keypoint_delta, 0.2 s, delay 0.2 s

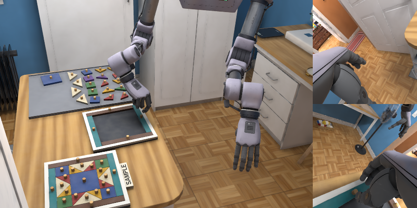R -53 822 1185, 0 100 0, 84 0 -55, 24, tips 15 27 124, 22 66 125, 5 65 125, -11 40 66, -27 38 59. L 299 790 852, 0 100 0, 22 0 98, 96, tips 15 12 123, 26 -105 124, 5 -106 125, -16 -106 122, -40 -102 103. Base. Camera 894, 1 56 83, 100 -1 0

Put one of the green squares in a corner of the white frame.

R500500500497500502504500497t500500500i500500500m500500500r500500500l500500499 L500500500 B502554463
